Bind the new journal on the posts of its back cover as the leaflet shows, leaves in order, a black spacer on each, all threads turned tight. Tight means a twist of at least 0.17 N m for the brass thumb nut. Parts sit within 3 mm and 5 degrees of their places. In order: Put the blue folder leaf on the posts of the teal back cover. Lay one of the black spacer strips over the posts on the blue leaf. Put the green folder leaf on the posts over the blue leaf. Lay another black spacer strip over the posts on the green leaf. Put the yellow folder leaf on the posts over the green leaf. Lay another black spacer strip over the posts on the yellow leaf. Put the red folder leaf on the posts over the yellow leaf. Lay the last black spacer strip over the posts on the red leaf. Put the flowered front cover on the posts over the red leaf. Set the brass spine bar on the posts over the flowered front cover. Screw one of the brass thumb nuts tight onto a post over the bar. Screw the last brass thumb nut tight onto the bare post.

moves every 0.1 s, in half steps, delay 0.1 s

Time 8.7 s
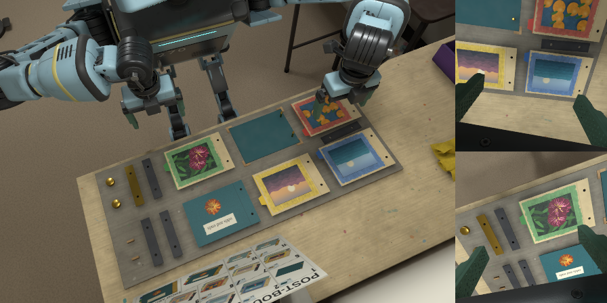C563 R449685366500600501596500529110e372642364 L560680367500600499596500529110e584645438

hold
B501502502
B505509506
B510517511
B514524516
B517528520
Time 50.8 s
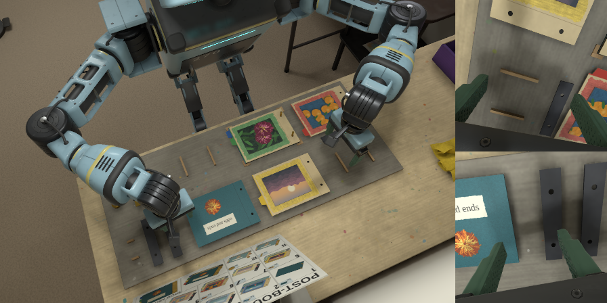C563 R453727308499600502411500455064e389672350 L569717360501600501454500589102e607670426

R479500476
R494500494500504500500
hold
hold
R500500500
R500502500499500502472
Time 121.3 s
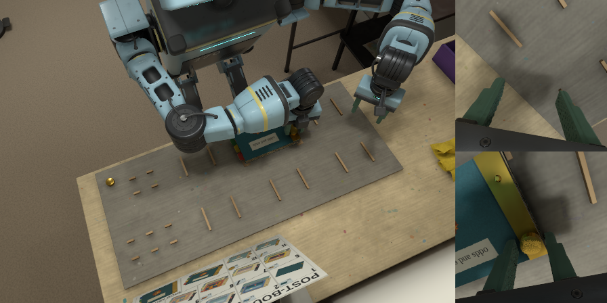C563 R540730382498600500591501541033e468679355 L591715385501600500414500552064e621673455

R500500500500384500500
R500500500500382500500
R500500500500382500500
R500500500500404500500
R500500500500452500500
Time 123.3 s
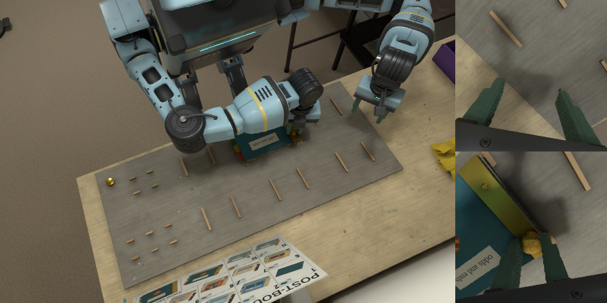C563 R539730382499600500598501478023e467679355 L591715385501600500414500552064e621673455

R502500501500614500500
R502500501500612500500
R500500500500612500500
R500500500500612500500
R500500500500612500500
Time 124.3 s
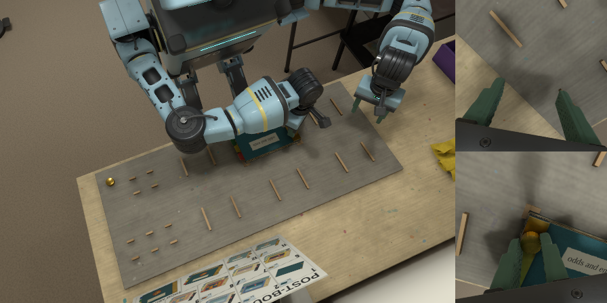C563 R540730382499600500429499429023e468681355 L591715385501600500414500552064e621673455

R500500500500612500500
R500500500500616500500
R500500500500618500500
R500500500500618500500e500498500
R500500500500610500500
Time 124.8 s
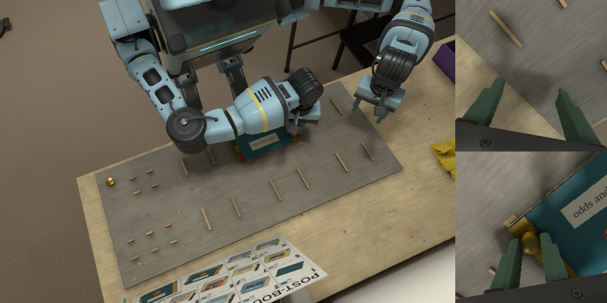C563 R540730382499600500404499529023e468682355 L591715385501600500414500552064e621673455

R498500499500568500500
R498500499500526500500
hold
R500500500
R500500500500496500510
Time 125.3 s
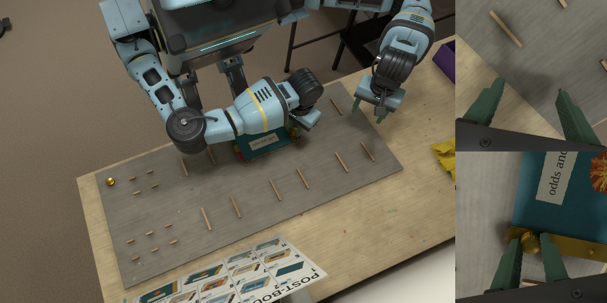C563 R540730382499600500425499566023e468682355 L591715385501600500414500552064e621673455

R500500500500486500500
R500500500500468500500
R500500500500434500500
R500500500500404500500
R500500500500392500500
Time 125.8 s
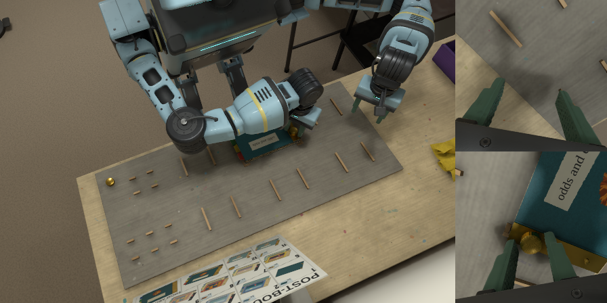C563 R540730382499600500406499534033e468681355 L591715385501600500414500552064e621673455

R500500500500388500500
R500500500500386500500
R500500500500386500500
R500500500500388500500
R500500500500388500500
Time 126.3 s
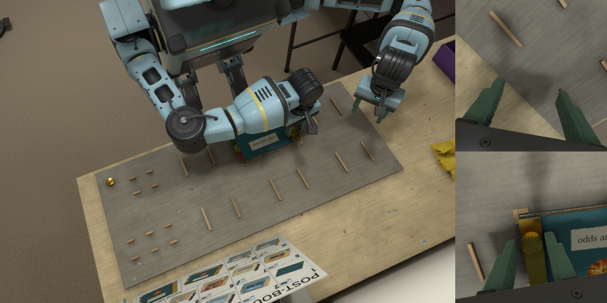C563 R540730382499600500424499435033e468680355 L591715385501600500414500552064e621673455

R500500500500386500500
R500500500500388500500
R500500500500388500500
R500500500500388500500
R500500500500388500500
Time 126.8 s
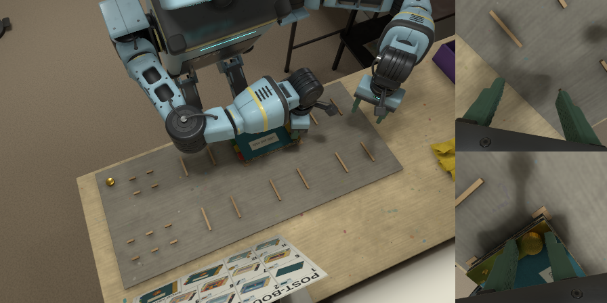C563 R539730382498600500520500402033e468679355 L591715385501600500414500552064e621673455

R500500500500388500500
R500500500502386501500
R500500500502386501500
R500500500500388500500
R500500500500388500500
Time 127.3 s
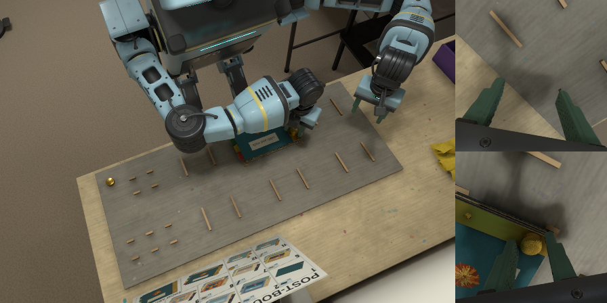C563 R540730382499600500596501470033e468679355 L591715385501600500414500552064e621673455

R500500500500388500500
R500500500500388500500
R500500500500386500500
R500500500500386500500
R500500500500388500500
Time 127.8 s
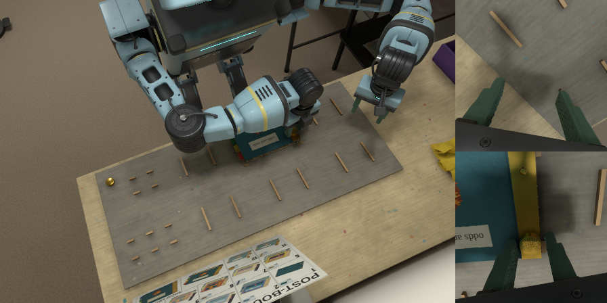C563 R540730382499600500572501569033e468678355 L591715385501600500414500552064e621673455

R500500500500388500500
R500500500500390500500
R500500500500426500500
R500500500500470500500
hold
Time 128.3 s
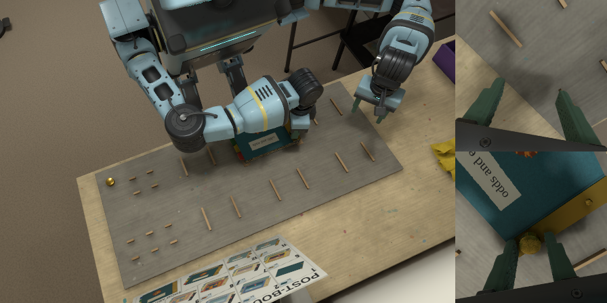C563 R539730382499600500495500600033e468678355 L591715385501600500414500552064e621673455

hold
R500500500500514500466
R500500500500534500500
R500500500500566500500
R500500500500596500500
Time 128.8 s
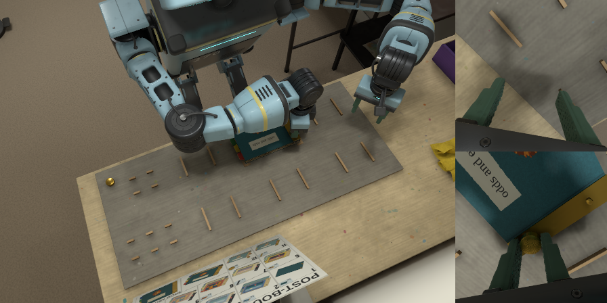C563 R540730382499600500512500599024e468678355 L591715385501600500414500552064e621673455

R500500500500610500500
R500500500500612500500
R500500500500612500500
R499500502500614500500
R501500503500614500500
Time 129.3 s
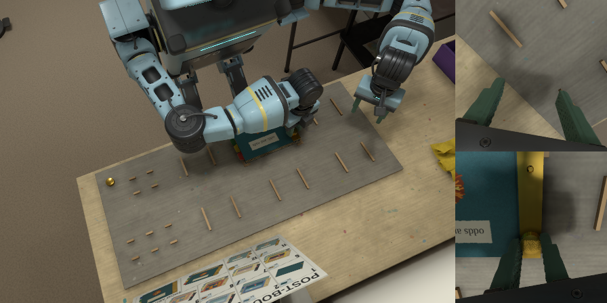C563 R539730382499600500591501541023e467679355 L591715385501600500414500552064e621673455

R501500503500612500500
R501500503500612500500
R500500500500612500500
R500500500500612500500e500496500
R502500501500614500500
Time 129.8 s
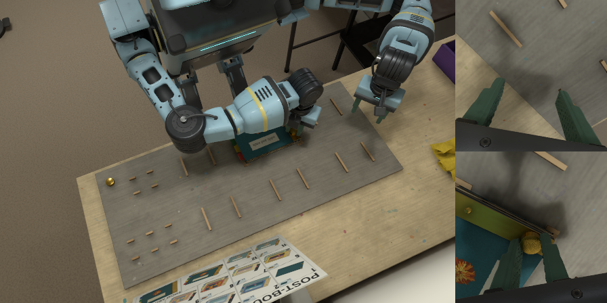C563 R539730382499600500580501440023e468679355 L591715385501600500414500552064e621673456

R502500501500614500500
R500500500500612500500
R500500500500612500500
R500500500500614500500
R500500500500614500500
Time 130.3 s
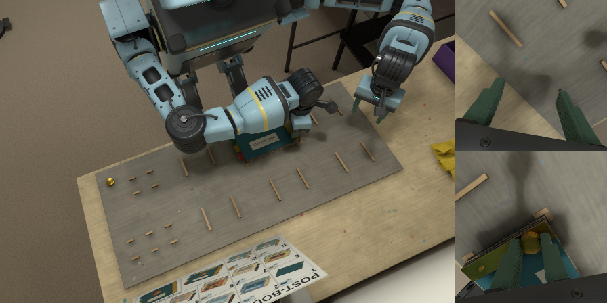C563 R539730382498600500486500401023e468680355 L591715385501600500414500552064e621673456

R500500500500612500500
R500500500498612499500
R500500500498614499500
R500500500500614500500
R500500500500612500500
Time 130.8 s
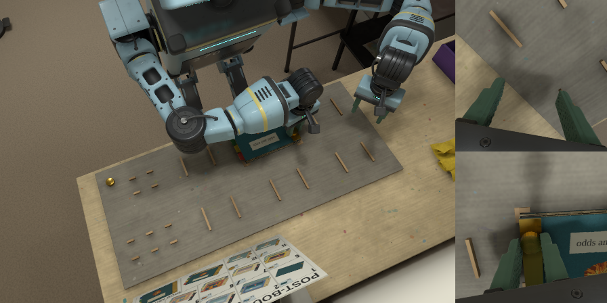C563 R540730382499600500407499465023e468681355 L591715385501600500414500552064e621673456

R500500500500612500500
R500500500500614500500
R500500500500612500500
R500500500500574500500e502498501
R500500500500528500500
